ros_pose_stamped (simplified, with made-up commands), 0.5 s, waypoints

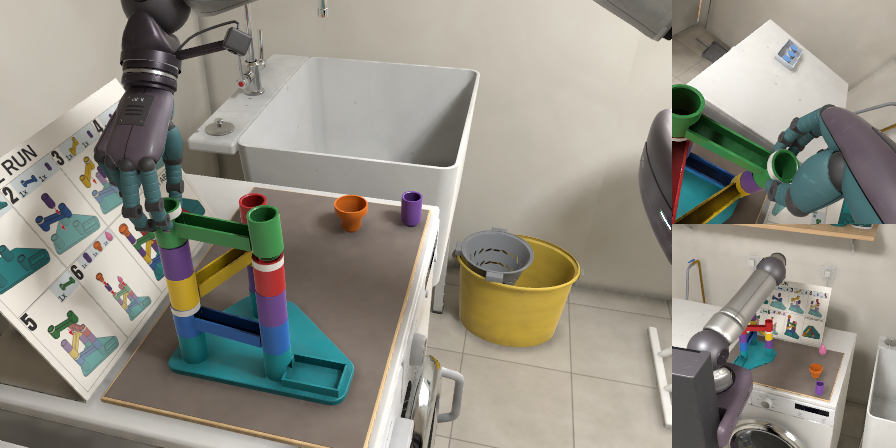R 686 84 1103, -7 0 -100, 5 100 0, 27, tips 15 25 124, 24 67 125, 5 68 125, -10 43 56, -22 42 51. Base. Camera 376 647 1505, 16 -81 -57, -98 -18 -2
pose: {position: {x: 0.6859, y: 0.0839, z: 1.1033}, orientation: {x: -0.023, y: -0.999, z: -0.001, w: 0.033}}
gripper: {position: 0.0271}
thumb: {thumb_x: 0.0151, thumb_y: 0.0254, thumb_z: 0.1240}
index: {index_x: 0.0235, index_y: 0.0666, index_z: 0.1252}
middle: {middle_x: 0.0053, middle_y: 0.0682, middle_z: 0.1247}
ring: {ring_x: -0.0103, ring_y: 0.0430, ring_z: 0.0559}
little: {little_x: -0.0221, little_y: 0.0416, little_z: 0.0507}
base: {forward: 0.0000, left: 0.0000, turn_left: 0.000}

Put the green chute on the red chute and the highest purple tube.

pose: {position: {x: 0.6855, y: 0.0836, z: 1.1217}, orientation: {x: -0.023, y: -0.999, z: -0.001, w: 0.033}}
gripper: {position: 0.0123}
thumb: {thumb_x: 0.0177, thumb_y: 0.0514, thumb_z: 0.1153}
index: {index_x: 0.0215, index_y: 0.0518, index_z: 0.1204}
middle: {middle_x: 0.0061, middle_y: 0.0559, middle_z: 0.1200}
ring: {ring_x: -0.0106, ring_y: 0.0425, ring_z: 0.0557}
little: {little_x: -0.0218, little_y: 0.0415, little_z: 0.0506}
